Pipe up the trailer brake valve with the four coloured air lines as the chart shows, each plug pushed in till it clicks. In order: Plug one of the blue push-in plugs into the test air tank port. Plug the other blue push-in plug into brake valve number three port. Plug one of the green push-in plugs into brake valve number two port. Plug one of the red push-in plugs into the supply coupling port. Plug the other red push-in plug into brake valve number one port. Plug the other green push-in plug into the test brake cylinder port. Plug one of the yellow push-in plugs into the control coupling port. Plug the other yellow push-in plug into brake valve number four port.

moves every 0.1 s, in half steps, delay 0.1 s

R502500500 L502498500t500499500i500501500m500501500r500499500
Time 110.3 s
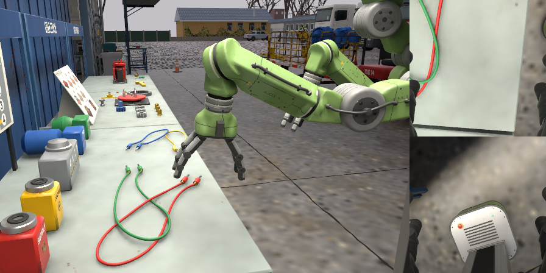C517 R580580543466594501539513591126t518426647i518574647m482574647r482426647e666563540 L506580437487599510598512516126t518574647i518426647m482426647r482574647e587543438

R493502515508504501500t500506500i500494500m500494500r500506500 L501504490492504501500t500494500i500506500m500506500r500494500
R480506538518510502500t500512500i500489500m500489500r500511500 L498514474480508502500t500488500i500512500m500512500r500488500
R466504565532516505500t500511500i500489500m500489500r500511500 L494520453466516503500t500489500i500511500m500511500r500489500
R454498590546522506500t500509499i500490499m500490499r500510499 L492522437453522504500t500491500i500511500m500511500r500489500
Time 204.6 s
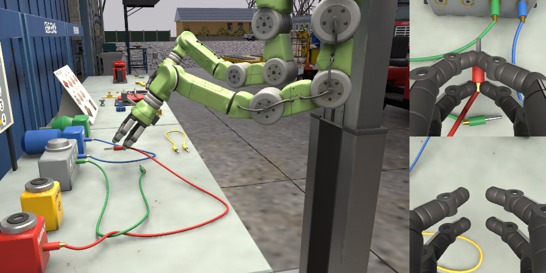C517 R449562623443577471455500589016t518484647i518516646m482516647r482484647e540544596 L439585510437576486479500598000t518503644i518494646m482492646r482510646e549553493

hold
hold
hold
hold
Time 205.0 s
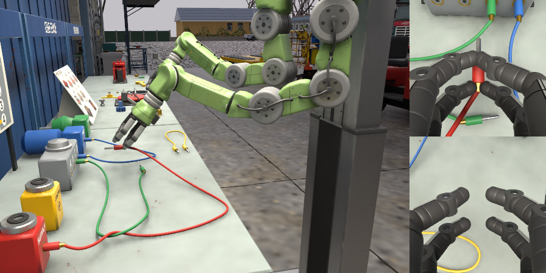C517 R449562623443577471455500589016t518484647i518516646m482516647r482484647e540544596 L438585510437576486479500598000t518503644i518494646m482492646r482510646e549553493

hold
hold
hold
L490506481e497490495
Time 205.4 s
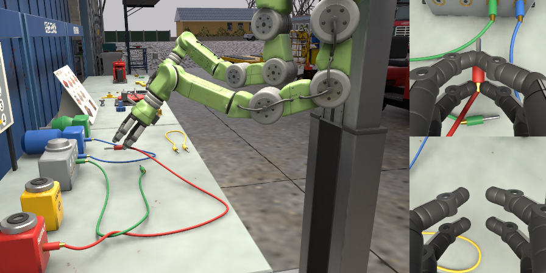C517 R449562623443577471455500589016t518484647i518516646m482516647r482484647e540544597 L438585510437576486479500598000t518503644i518494646m482492646r482510646e549553493

L475518464500502502500
L450534455
L434546457
L443536471500500502500
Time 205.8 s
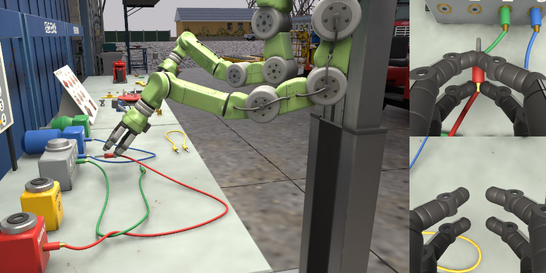C517 R449562623442577471455500589016t518484647i518516646m482516647r482484647e541543596 L428592502436576487479500598000t518503644i518494646m482492646r482510646e543552491

L464522486
L487508495
hold
hold
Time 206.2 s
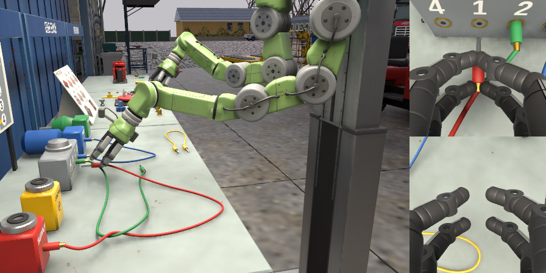C517 R449562623443577471455500589016t518484647i518516646m482516647r482484647e541543596 L423595500436576486479500598000t518503644i518494646m482492646r482510646e539551491

hold
hold
L495500497
L486500497
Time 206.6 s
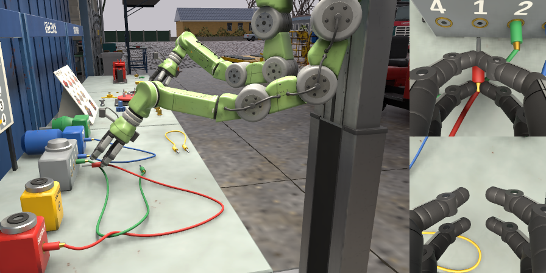C517 R449562623443577471455500589016t518484647i518516646m482516647r482484647e541543596 L423595500436575486479500598000t518503644i518494646m482492646r482510646e538551491

L484498497m500553444
L485500495500502500500
L483498494
L485500495
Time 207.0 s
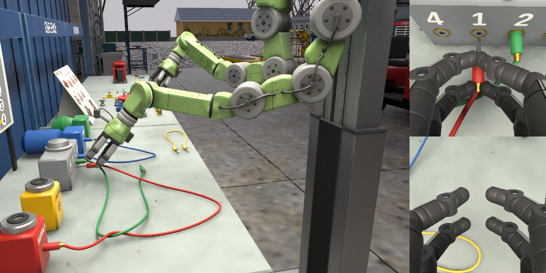C517 R449562623443577471455500589016t518484647i518516646m482516647r482484647e541543596 L418596499436576487480500598000t518503644i518494646m482492646r482510646e534549491

L487498495
L491498496
L497498497
hold
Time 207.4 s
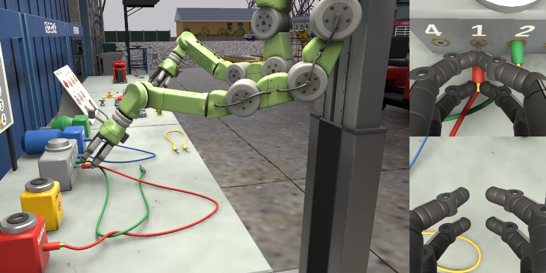C517 R449562623443577471455500589016t518484647i518516646m482516647r482484647e541543596 L416596499436576487480500598000t518503644i518494646m482492646r482510646e532547491

hold
L500498498497500512500
L497498497495500523500
L497498497494500529500
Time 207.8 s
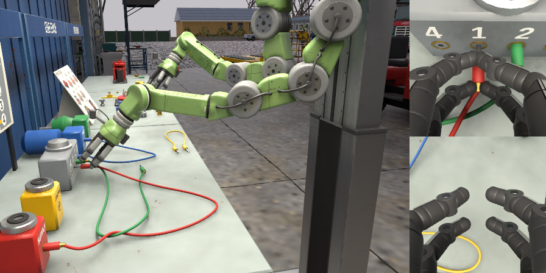C517 R449562623443577471455500589016t518484647i518516646m482516647r482484647e541543596 L415596499430570486480501598000t518503644i518494646m482492646r482510646e535550491

L497494497495500534500
L495498497494500538500
L495498497492498535500
L487496495495500522500
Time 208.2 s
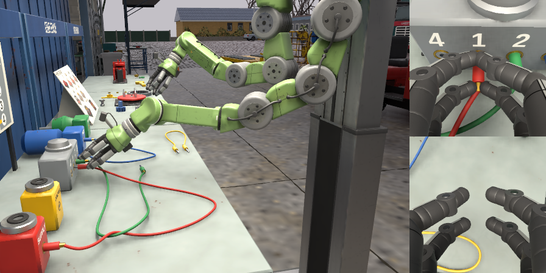C517 R449562623442577471455500589016t518484647i518516646m482516647r482484647e541543596 L415595498415550482480501598000t518503644i518494646m482492646r482510646e542558491

L477496493
L468496489
L467496491
hold
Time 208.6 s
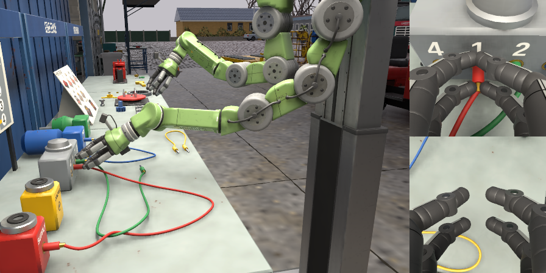C517 R450561623442577471455500589016t518484647i518516646m482516647r482484647e541543596 L412595498414549482481501598000t518503644i518494646m482492646r482510646e540557491

hold
L489496494
L499496496
L501496496
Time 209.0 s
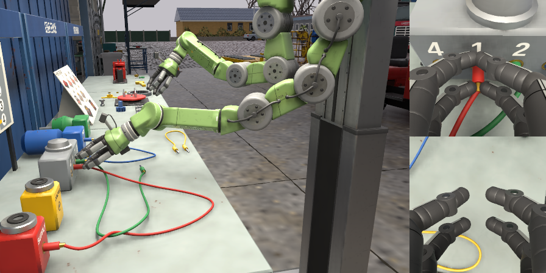C517 R449562623443577471455500589016t518484647i518516646m482516647r482484647e541543596 L412595498414548483480501598000t518503644i518494646m482492646r482510646e540558491

hold
hold
L501498496
hold
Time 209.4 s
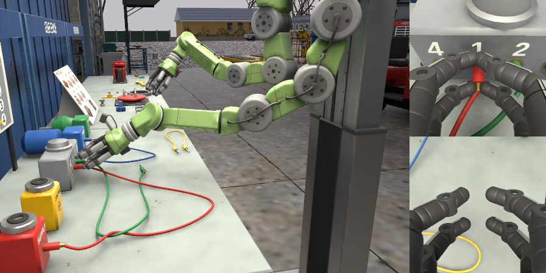C517 R449562623443577471455500589016t518484647i518516646m482516647r482484647e541543596 L412595498414548483481501598000t518503644i518494646m482492646r482510646e541558491

hold
Lt500466471i500550450m500551451r500448451
L501498496500498502500t500482487i500532476m500534476r500465476
Lt500504499i500502496m500505496r500494496
Lt500512502i500489500m500492500r500506500
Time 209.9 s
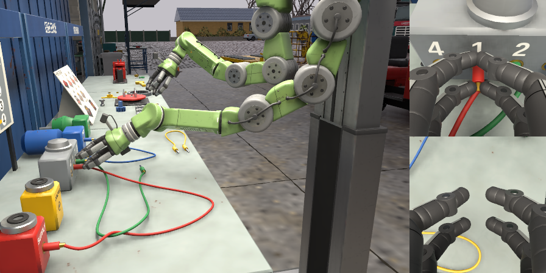C517 R449562623443577471455500589016t518484647i518516646m482516647r482484647e541543596 L412595498414547482480501598000t518506644i518495645m482492646r482510646e541558491

Li500489502m500491501r500507501
Lm500491501r500507501
L502500498m500496501
Lm500499500r500501500
